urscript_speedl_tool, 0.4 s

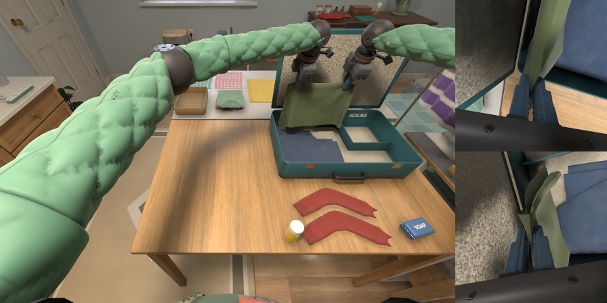R 492 425 767, 0 98 22, -1 22 -98, 8. L 291 425 768, 0 98 21, 0 21 -98, 7. Base. Head 0 48. Camera 1507, 0 74 68, 100 0 0

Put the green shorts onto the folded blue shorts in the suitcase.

speedl(in_tool([0.000, 0.054, 0.088, 0.27, -0.01, 0.00]), a=5) # right
rq_move(245) # right
speedl(in_tool([0.000, 0.054, 0.088, 0.27, 0.00, 0.01]), a=5) # left
rq_move(243) # left
set_base([0.000, 0.000, 0.000])
set_head([0.00, 0.00])
